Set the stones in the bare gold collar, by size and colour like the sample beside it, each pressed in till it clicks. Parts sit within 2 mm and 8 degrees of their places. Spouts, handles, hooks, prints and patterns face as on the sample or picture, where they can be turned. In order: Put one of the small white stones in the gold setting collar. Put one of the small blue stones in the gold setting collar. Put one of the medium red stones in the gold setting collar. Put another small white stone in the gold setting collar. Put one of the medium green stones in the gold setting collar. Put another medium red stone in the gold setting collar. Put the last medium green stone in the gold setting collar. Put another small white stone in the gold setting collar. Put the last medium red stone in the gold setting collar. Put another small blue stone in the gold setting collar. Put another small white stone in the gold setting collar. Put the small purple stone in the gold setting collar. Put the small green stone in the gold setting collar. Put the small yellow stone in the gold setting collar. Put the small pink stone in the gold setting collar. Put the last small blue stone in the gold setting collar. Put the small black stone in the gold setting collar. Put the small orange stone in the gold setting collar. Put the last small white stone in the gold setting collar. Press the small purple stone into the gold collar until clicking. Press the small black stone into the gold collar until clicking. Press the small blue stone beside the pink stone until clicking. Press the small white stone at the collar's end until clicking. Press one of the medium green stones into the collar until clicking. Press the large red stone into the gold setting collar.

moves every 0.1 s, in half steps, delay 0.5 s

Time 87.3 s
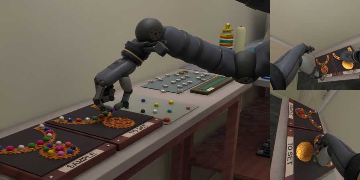C514 R490578500501600500408501460001t518534606i519557608m507544567r490541559l478541554e582554537 L483497473500600500594500467096t515512623i521394624m504394625r487393622l472396602e517485393

R500510500t500504498i501496498m500500501l501500500
R500516500m500501499r500500499
R501516502t500505498i501495498m500501498r500501498l500501498
R500514500
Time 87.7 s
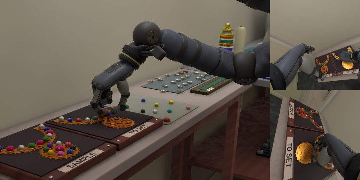C514 R489580500500600500409500459001t518534606i519557608m507544565r490542558l478541552e582554537 L483497473500600500594500467096t515512623i521394624m504394625r487393622l472396602e517485393

R500512500m500500498r500501498
R502516499t500506497
Rt501507497i501494497m500500498l500500499
R500514500i501493497
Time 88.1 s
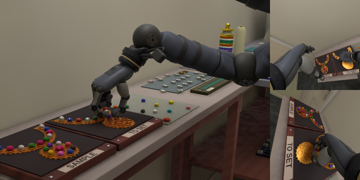C514 R489582500500600500409500459001t518534606i519557608m507544567r490541559l479540554e583555537 L483497473500600500594500467096t515512623i521394624m504394625r487393622l472396602e517485393

Rt501509497i501492496r500501499
Rt501509496i502491496
Rt501507497i501493497r500500499
R500508500t500503499i500497499r500499500
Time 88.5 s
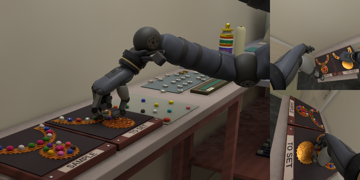C514 R489583500499600500409499459002t517534606i519557608m507545564r490543557l478541552e583556536 L484497473500600500594500467096t515512623i521394624m504394625r487393622l472396602e517485393

R500504500t500499500i499501500
R498502501t500497500i499502500
R498500501t501496500i500504500
R500498500t500495502i499505500
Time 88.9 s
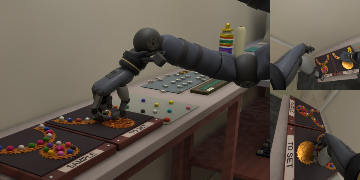C514 R489583500499600500409499459002t517534606i519557608m507545563r490543556l478541551e583556536 L484497473500600500594500467096t515512623i521394624m504394625r487393622l472396602e517485393

R502496499t500495501i499506500m500499505r500498503l500499504
R502486499i499504500m500498507r500498506l500499503
R501476504m500498508r500499505l501498506
R505470524500508500500t500502499m499500506r500500503l501499504
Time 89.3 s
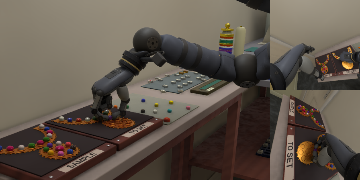C514 R489584500499600500409500459003t517533606i519557607m507545563r490542556l478541551e583556536 L483497473500600500594500467096t515512623i521394624m504394625r487393622l472396602e517485393

R511472546500520500500m499501504r500500502l500500503
R519480571500528500500m500501503r500500502l500500502e530486535
R524490588500534500500t500501500r500500502l500500502
R525496595500536500500m500500501r500500502
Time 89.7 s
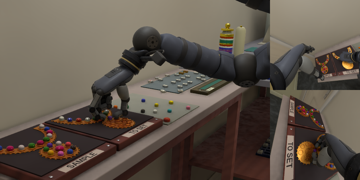C514 R489582500500600500409500459011t517527607i518564608m507544567r490541559l478540554e583555536 L483497473500600500594500467096t515512623i521394624m504394625r487393622l472396602e517485393

R523502594499536498500r500500502
R523508594500536500500
R524514591500536500500r500500501
R520526578500536500500
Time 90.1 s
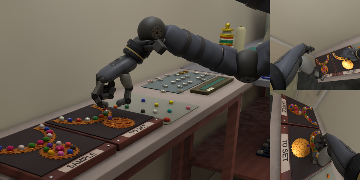C514 R491577509500600500404500471010t517529606i518565608m506543573r490540563l478540558e586553541 L483497473500600500594500467096t515512623i521394624m504394625r487393622l472396602e517485393

R514536562502536499500
R507536536502530499500
R502530511500520500500
R500518500500510500500
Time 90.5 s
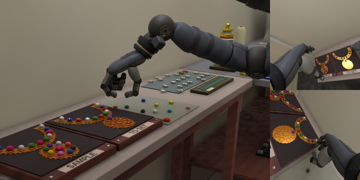C514 R497577531500600500400500499009t517530606i518564608m506543574r490540565l478539559e596552548 L483497473500600500594500467096t515512623i521394624m504394625r487393622l472396602e517485393

hold
hold
R503510500t500504500i500496500
R503518500t500505500i500495500
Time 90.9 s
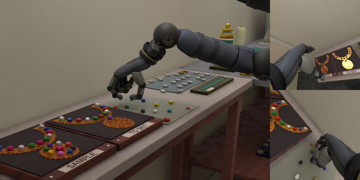C514 R500584544500600500403500525009t517530606i518564608m506543574r490540566l478539559e601554550 L483497473500600500594500467096t515512623i521394624m504394625r487393622l472396602e517485393

R500514500i501495500
Ri501495500
Ri501495500
Rt500501500i500495500
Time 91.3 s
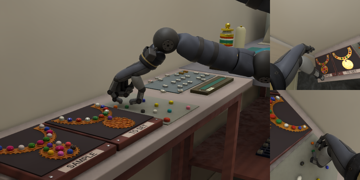C514 R500586545500600500404500529009t517530606i518564608m506543574r490540566l478539559e602555549 L483497473500600500594500467096t515512623i521394624m504394625r487393622l472396602e517485393

Rt500498500i500499500
Rt500501498i500498498m500500499r500500499l501500499
Rt501503498i501497498m500500497r500500497l501500497
Rt501504498i501496498
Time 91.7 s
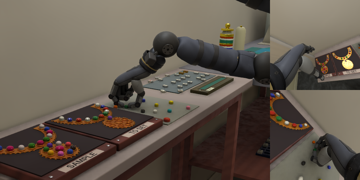C514 R500589545500600500404500529002t517534606i518559608m506543574r490540566l478539559e602556548 L483497473500600500594500467096t515512623i521394624m504394625r487393622l472396602e517485393

R502496499t501504499i501495498m500500497r500500497
R500482497500498500500t500504498m500500497r500500497l500500498
R498464491500496500500t500505498m500500497l500500498
R492452467500494500500m500500497r500500497l500501498
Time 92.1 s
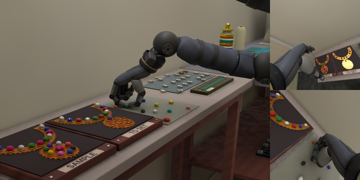C514 R500588545500600500404500529002t517533606i519557608m506543574r490540566l478539559e602556549 L483497473500600500594500467096t515512623i521394624m504394625r487393622l472396602e517485393

R486450438500492500500m500500497r500500497l501501498
R481462418502492499500
R478478411500492500500m500500497r500501498l500501498
R478490408500492500500e458502473
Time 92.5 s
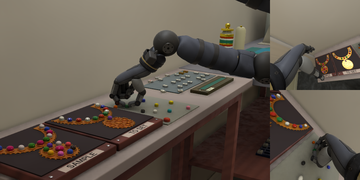C514 R500587544500600500404500528001t518534606i519556608m506543570r490540562l479539556e602555549 L483497473500600500594500467096t515512623i521394624m504394625r487393622l472396602e517485393

R477494406500490500500
R478498405500490500500m500501498r499501499l500501498
R479502406500492500500
R480508416500492500500
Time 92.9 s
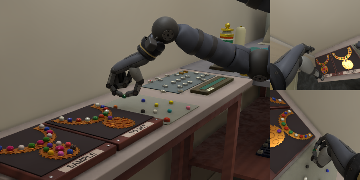C514 R498577532500600500403500523001t518534606i519556608m506544566r491540559l479540553e595554547 L483497473500600500594500467096t515512623i521394624m504394625r487393622l472396602e517485393

R482512428500492500500r500501499
R489516451500494500500
R495516476498496501500
R498512491
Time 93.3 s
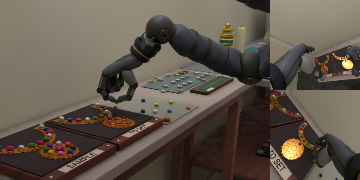C514 R492576512500600500401500516001t518534606i519556608m506544564r490541557l479541552e586555539 L483497473500600500594500467096t515512623i521394624m504394625r487393622l472396602e517485393

R500506497500498500500
hold
hold
R501508502t501506497i501494497l500500501
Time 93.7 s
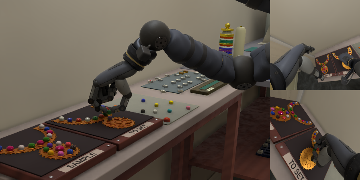C514 R489578497500600500401500511002t518534606i519556608m506545563r490542556l478542551e579557532 L483497473500600500594500467096t515512623i521394624m504394625r487393622l472396602e517485393

R501516502t501509495i502491495
R501518502t501510495
R500514500i501490494
R500512500
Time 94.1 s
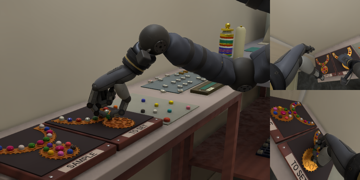C514 R488580495500600500400500510002t518534606i519556608m506545563r490543556l478542550e579558531 L483497473500600500594500467096t515512623i521394624m504394625r487393622l472396602e517485393

R500516500
R500516500
hold
hold
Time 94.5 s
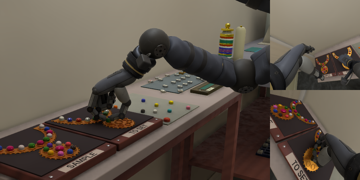C514 R489582495500600500400500509001t518534606i520556608m506545563r490543556l478542551e580559531 L483497473500600500594500467096t515512623i521394624m504394625r487393622l472396602e517485393

R502508499t501505498i501495498
R502504499t500500501i500499500
Rt500498500i500501500
R502502499t500497500i500503500
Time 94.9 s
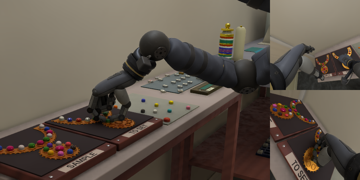C514 R489583495499600500400499510001t517534606i518557608m506545563r490543556l478542551e580559531 L483497473500600500594500467096t515512623i521394624m504394625r487393622l472396602e517485393

R500500500t500495500i499505500
R500496500i499508500m500499503r500499502l500499501
R500486500t500498500m500499506r500497503l501497503
R503476503i499503500m500500507r500498506l500499503
R514470522m500500506r500499504l501498505
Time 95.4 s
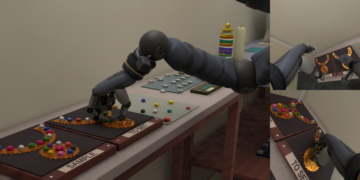C514 R489583495500600500400500510002t517534606i518557608m506545563r490543556l478542551e580559531 L483497473500600500594500467096t515512623i521394624m504394625r487393622l472396602e516485393

R529472549i500499500m500500506r500500503
R543480574r500500502l501499504e549486556
R554490589r500500502l500500502
R559496595r500500502l500500502
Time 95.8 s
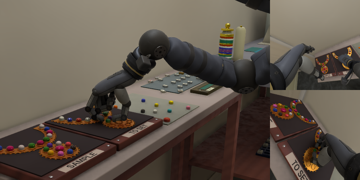C514 R489582495500600500400500510010t517529606i518564608m506544565r490541558l478541552e580559531 L483497473500600500594500467096t515512623i521394624m504394625r487393622l472396602e517485393

R559500595r500500502
R556500594r500500502
R556502594
R556508594
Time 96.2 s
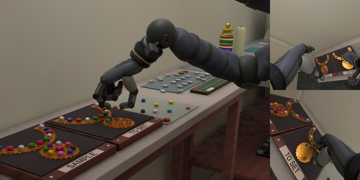C514 R494577505500600500400500510010t517529606i517565608m506543573r490540562l479539557e586556538 L483497473500600500594500467096t515512623i521394624m504394625r487393622l472396602e517485393

R556514592
R550524581
R539534566
R523536538
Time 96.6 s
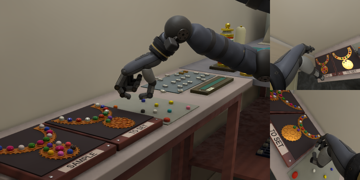C514 R507576526500600500400500510010t517529606i517564608m506543574r490540565l479539559e603554550 L483497473500600500594500467096t515512623i521394624m504394625r487393622l472396602e517485393

R510532515
R501518504
R500506500
hold
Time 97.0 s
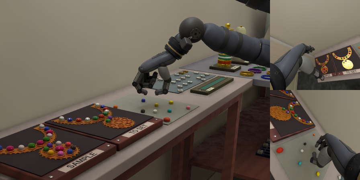C514 R519579546500600500400500509010t517529606i517564608m506543574r490540566l479539559e620549558 L483497473500600500594500467096t515512623i521394624m504394625r487393622l472396602e517485393

hold
R500510500t500504501i500495500
R499518498i501495500
R500514497t501504500i501495500
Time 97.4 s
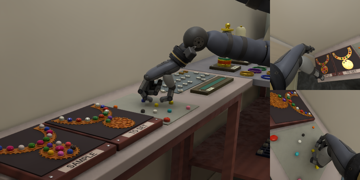C514 R522586552500600500400500509010t517529606i517564608m506543574r490540566l479539559e626549558 L483497473500600500594500467096t515512623i521394624m504394625r487393622l472396602e517485393

Rt501503500i501494500
Rt500502500i500495500
Rt500502500i501495500
Rt500499499i500498499
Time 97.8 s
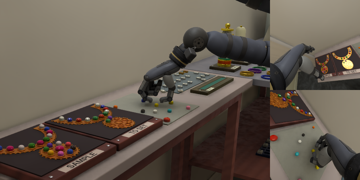C514 R523586551500600500400500510010t517529606i518564608m506543574r490540566l479539559e626549558 L483497473500600500594500467096t515512623i521394624m504394625r487393622l472396602e517485393

Rt501502497i501497497m500500498r500500498l500500498
Rt500502497m500500497r500500497l501500497
R500500500t500505498i500496498m500500497
R500496500i501494498m500500497r500500497l501501497
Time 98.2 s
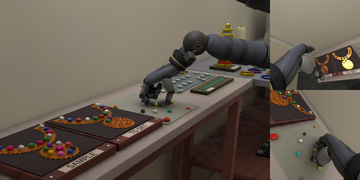C514 R523589551500600500400500510001t518534607i519557609m506543574r490540566l479539559e626550558 L483497473500600500594500467096t515512623i521394624m504394625r487393622l472396602e517485393

R497480497i501495499m500500497r500500497
R492462488t500502499i501497499m500500497l500500498
R480452462m500500497r500501498l500501498
R466452434i500497498l500501499
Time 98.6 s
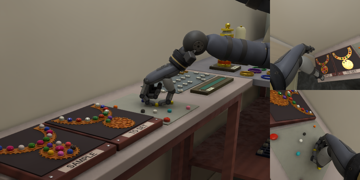C514 R523589551500600500400500510002t518533606i519556608m506543573r490540565l478539558e626550558 L483497473500600500594500467096t515512623i521394624m504394625r487393622l472396602e517485393

R459464416m500501500l500501500
R454480410
R452490409
R452492409
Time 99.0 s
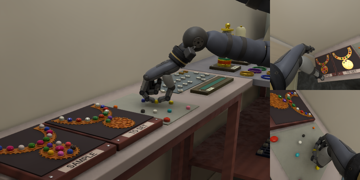C514 R522584550500600500400500510001t518534607i519556609m506544568r490540561l479540555e624549558 L483497473500600500594500467096t515512623i521394624m504394625r487393622l472396602e517485393

R454496408
R454498408e429510458
R454500408e431506454
R454504410
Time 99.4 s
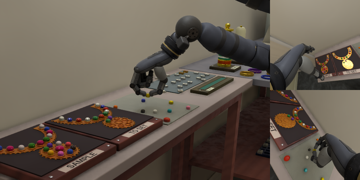C514 R513577533500600500400500509002t518534607i519556608m506544567r490541560l479541554e611552554 L483497473500600500594500467096t515512623i521394624m504394625r487393622l472396602e517485393

R456508416
R464510428
R476514452
R488518474
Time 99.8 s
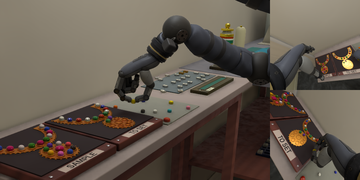C514 R503576513500600500400500510002t518534607i519556608m506544568r490541560l479541554e594556545 L483497473500600500594500467096t515512623i521394624m504394625r487393622l472396602e517485393

R496512490
hold
R500500500
hold
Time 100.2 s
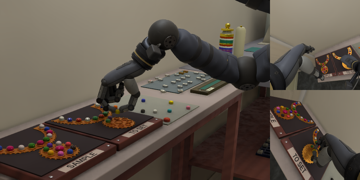C514 R493577495500600500400500510002t518534607i519556608m506544568r490541560l479541554e581557533 L483497473500600500594500467096t515512623i521394624m504394625r487393622l472396602e517485393

R500502500t501503498i501496498m500499500r500500501
R500510500t501504498m500500499r499501500
R501518502m500500498r499501499l500500499
R500516500r500501498l500500498
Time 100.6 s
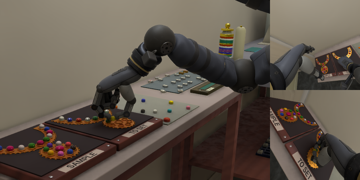C514 R491580491500600500400500510002t518534607i519556608m506544568r490541560l479541554e580558531 L483497473500600500594500467096t515512623i521394624m504394625r487393622l472396602e517485393

R500512500m500500498r500501498
R502512499m500500498r500501498l500501499
R502516499t500505497i500494497l500501499
Rt501506497i501493496m500501498r500501498
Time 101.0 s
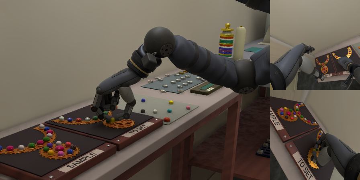C514 R491581491500600500400500510001t518534607i519556608m506544567r490541560l479541554e580559530 L483497473500600500594500467096t515512623i521394624m504394625r487393622l472396602e517485393

Rt501507497i501492496
Rt501508497i502491496l500500499
Rt501509496i502490495
Rt501507497i502492496
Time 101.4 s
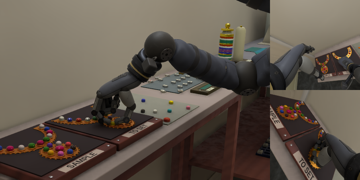C514 R491583491499600500400499510002t518534606i519556608m506544564r490542558l478541552e581560530 L483497473500600500594500467096t515512623i521394624m504394625r487393622l472396602e517485393

R500508500t500502499i500497499
R500504500t500499500i499501500l500500501
Rt500497500i499502500
R500502500t500496501i499504500
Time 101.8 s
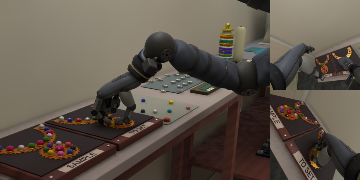C514 R491583491499600500400499510002t518534606i519557608m506545563r490543556l478542551e581560530 L484497473500600500594500467096t515512623i521394624m504394625r487393622l472396602e517485393

R500498500t500495501i499505500
R500496500t500496501i499508500m500499505r500498504l501498502
R502486499i499505500m500498507r500499503l501499502
R504476502t500501500i500502500m500498507r500498507l501498505
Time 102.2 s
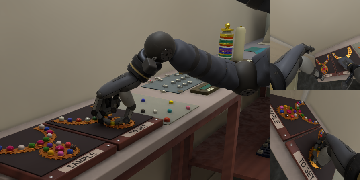C514 R491583491500600500400500510002t518534606i519557608m506545563r490543556l478542551e581560530 L483497473500600500594500467096t515512623i521394624m504394625r487393622l472396602e517485393

R520472520m500500506r500500504l500500504
R540474542m500500504r500500504l500500503
R560482562m500500503r500500502l500500502
R573490574m500500502r500500502e575492565
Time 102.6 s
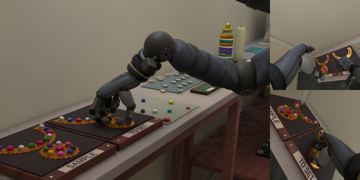C514 R491583491500600500400500510011t518528607i518563607m506544565r490542558l478541553e581560530 L483497473500600500594500467096t515512623i521394624m504394625r487393622l472396602e517485393

R577494579
R576496577r500500502l501500501
R576500577r500499501l501500501
R577502579r500499501
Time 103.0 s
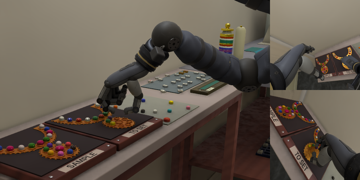C514 R497577497500600500400500510009t518530607i518564608m506543573r490541563l478540557e584559535 L483497473500600500594500467096t515512623i521394624m504394625r487393622l472396602e517485393

R577504579
R577504579
R575508580
R573514577
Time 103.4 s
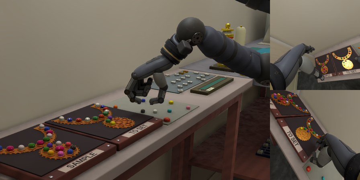C514 R514576515499600500400499510009t518530607i518564608m506543574r490541565l478540558e602557548 L483497473500600500594500467096t515512623i521394624m504394625r487393622l472396602e517485393

R566524567
R553532555
R532534533
R513530515
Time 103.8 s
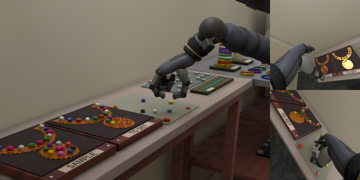C514 R532577532499600500400499509009t518530607i518564608m506543574r490540566l479540559e626549558 L483497473500600500594500467096t515512623i521394624m504394625r487393622l472396602e517485393

R504518505
hold
hold
hold
